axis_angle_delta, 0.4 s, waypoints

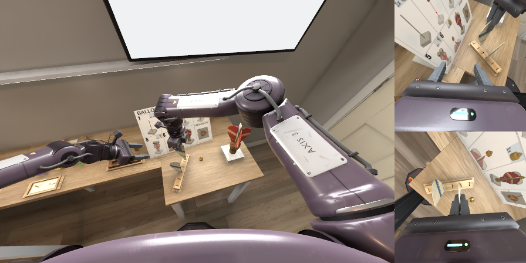R 507 68 163, -1 -4 -100, 95 -32 0, 2. L 490 248 177, 41 -60 -69, -82 -57 0, 68. Base. Camera 133 0 733, 65 -4 -76, -5 -100 0

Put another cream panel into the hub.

right position: -1.8 -5.5 2.5; rotation: 0.01 -0.01 -1.00 29.8; gripper: 0.0
left position: 0.0 -0.1 0.0
base: 0.0 0.0 0.0
